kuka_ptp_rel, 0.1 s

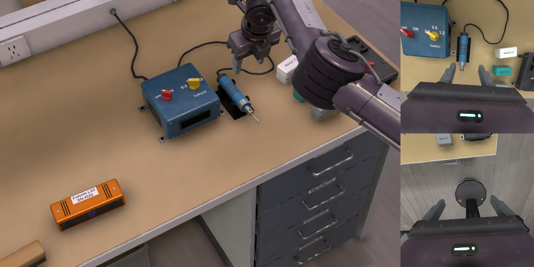R joints 162 5 -123 106 -39 61 -161, 375 28 327, 0 0 -100, 0 -100 0, 110. L joints 110 29 -121 58 -69 19 -59, 682 283 168, 24 0 -97, 0 -100 0, 54. Torso joints 680. Camera -144 802 1095, 58 -27 -77, -48 -88 -6

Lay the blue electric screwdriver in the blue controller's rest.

END
